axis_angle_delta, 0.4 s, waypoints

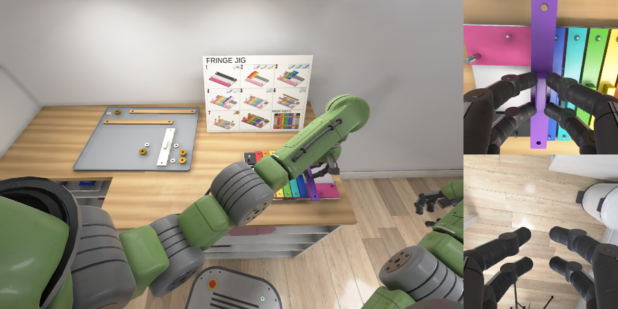R 423 -486 94, 0 0 -100, 91 42 0, 18, tips 18 -17 147, 18 17 146, -18 17 146, -18 -17 146. L 506 -157 82, 0 1 -100, -26 97 1, 7, tips 18 12 146, 18 -11 146, -18 -11 146, -18 11 146. Base. Camera 105 14 645, 58 14 -81, 24 -97 0

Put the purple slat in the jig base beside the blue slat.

right position: 0.0 0.1 0.0; gripper: 1.8; index: 0.0 0.0 0.0; middle: 0.0 0.0 0.0; ring: 0.0 0.0 0.0
left position: 0.0 -1.1 -0.1; rotation: -0.87 -0.48 0.03 0.7; gripper: 0.0; thumb: 0.0 -1.0 -0.4; index: 0.0 1.5 -0.6; middle: 0.0 1.6 -0.7; ring: 0.0 -1.6 -0.7
base: 0.0 0.0 0.0
